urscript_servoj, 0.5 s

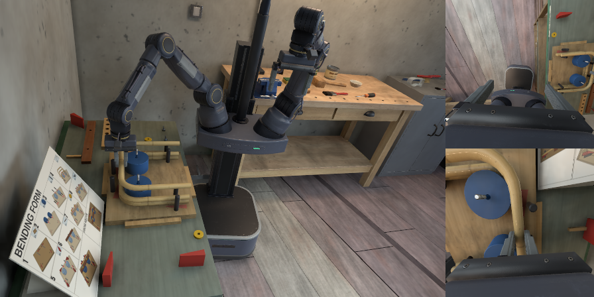R joints 48 32 9 85 -26 53 -37, 404 -540 861, 0 0 -100, 18 -98 0, 19. L joints -41 35 -3 42 -15 115 33, 446 20 1259, 0 0 -100, 0 -100 0, 110. Torso joints 496. Base. Camera 1370 -349 1601, -83 17 -54, 9 98 16
servoj([0.8366, 0.5537, 0.1653, 1.4762, -0.4459, 0.9290, -0.6477]) # right
rq_move(210) # right
servoj([-0.7142, 0.6120, -0.0527, 0.7284, -0.2685, 2.0088, 0.5786]) # left
rq_move(0) # left
set_torso([0.496])
set_base([0.000, 0.000, 0.0000])

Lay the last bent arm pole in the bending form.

servoj([0.8437, 0.5765, 0.1627, 1.4638, -0.4444, 0.9265, -0.6561]) # right
rq_move(254) # right
servoj([-0.7138, 0.6128, -0.0527, 0.7276, -0.2684, 2.0091, 0.5784]) # left
set_base([0.000, 0.000, 0.0001])
